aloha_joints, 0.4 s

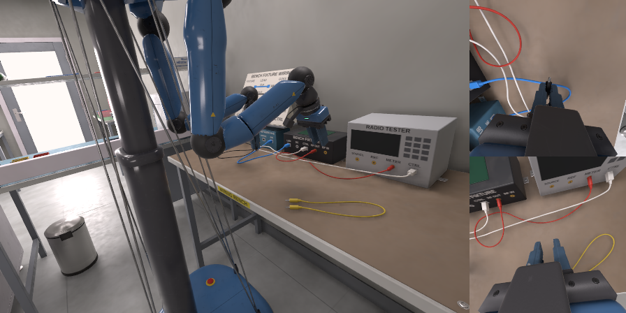R joints 14 -15 135 5 -96 -12, 399 -275 163, 41 -1 -91, 0 -100 0, 24. L joints -30 -2 112 0 -108 -81, 376 45 92, 3 -2 -100, -93 36 -3, 11. Torso joints 801. Base. Camera -255 -742 403, 52 79 -33, 81 -58 -11
[-0.524, -0.039, 1.961, 0.000, -1.888, -1.411, 0.12, 0.249, -0.268, 2.348, 0.095, -1.671, -0.217, 0.25, 0.801, 0.000, 0.000, 0.000]

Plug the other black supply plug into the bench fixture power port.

[-0.556, 0.017, 1.932, -0.039, -1.872, -0.917, 0.00, 0.250, -0.268, 2.348, 0.095, -1.671, -0.217, 0.25, 0.801, 0.000, 0.000, 0.000]
